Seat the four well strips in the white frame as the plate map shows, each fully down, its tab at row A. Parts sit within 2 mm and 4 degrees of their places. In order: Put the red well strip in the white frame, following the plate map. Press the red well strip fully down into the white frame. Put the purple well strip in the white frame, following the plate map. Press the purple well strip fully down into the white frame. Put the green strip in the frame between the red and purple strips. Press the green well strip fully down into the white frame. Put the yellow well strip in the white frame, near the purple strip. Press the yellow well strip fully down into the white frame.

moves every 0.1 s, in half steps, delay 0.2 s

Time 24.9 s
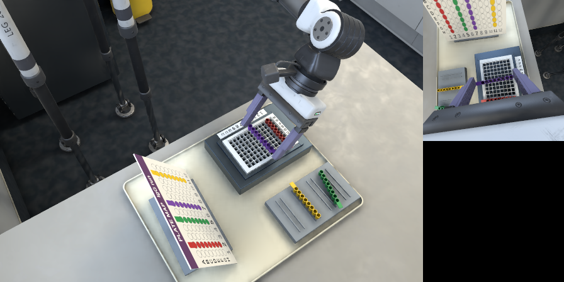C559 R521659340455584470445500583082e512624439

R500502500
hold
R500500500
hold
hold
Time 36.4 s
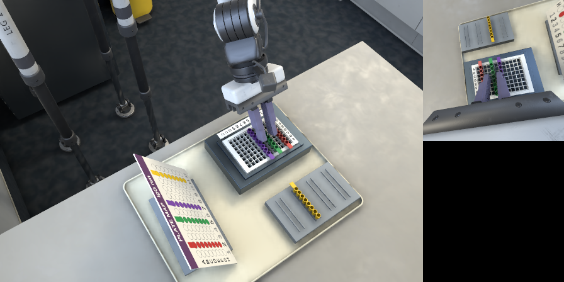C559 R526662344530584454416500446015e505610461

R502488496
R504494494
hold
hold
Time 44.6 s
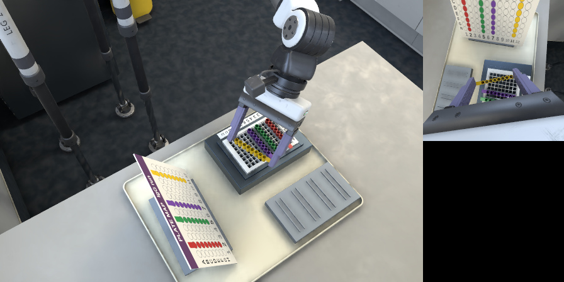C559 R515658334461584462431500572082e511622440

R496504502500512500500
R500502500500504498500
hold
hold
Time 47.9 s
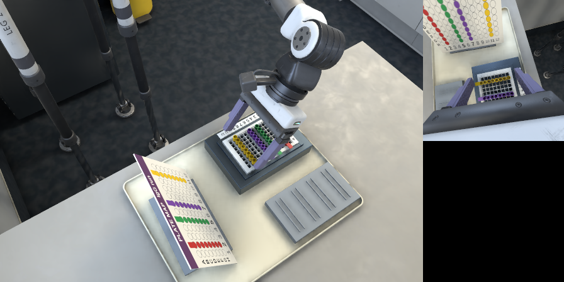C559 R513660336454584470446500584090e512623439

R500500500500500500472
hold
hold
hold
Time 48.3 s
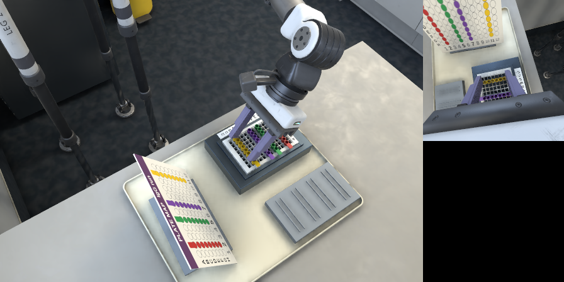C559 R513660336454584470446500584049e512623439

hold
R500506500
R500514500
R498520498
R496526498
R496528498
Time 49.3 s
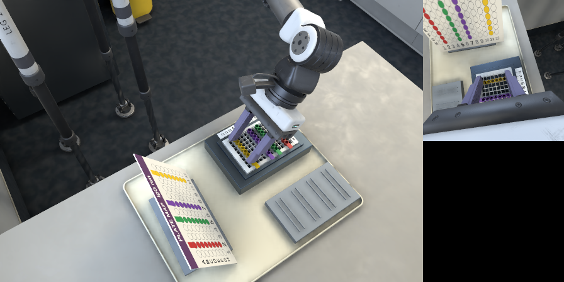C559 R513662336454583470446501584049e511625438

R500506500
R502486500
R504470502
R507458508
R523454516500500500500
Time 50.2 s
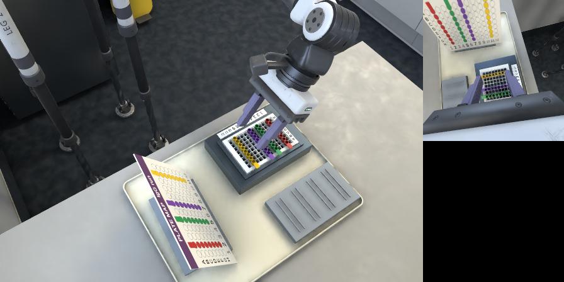C559 R519651340454584470446500584050e512618440

R510484505500500500540
R504492502
R500498502500500500500
R500500500
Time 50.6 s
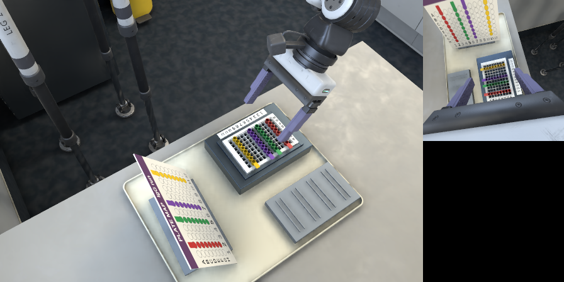C559 R523645342454584470446500584089e512615440

hold
hold
hold
hold
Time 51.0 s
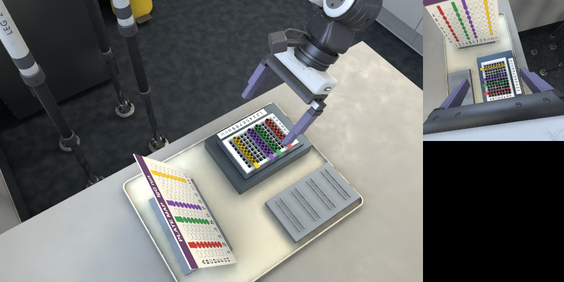C559 R523645343454584470446500584110e512615440

hold
hold
hold
hold
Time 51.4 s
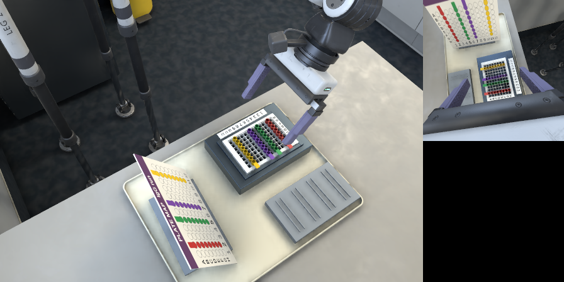C559 R523645343454584470446500584110e512615440

hold
hold
hold
hold
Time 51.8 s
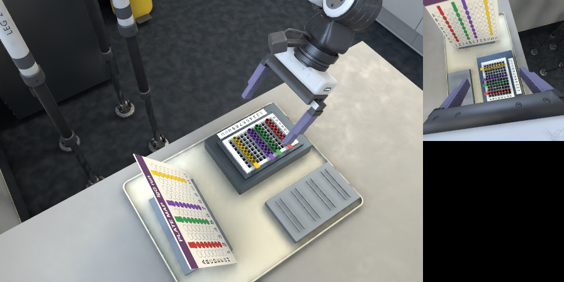C559 R523645343454584470446500584110e512615440

done
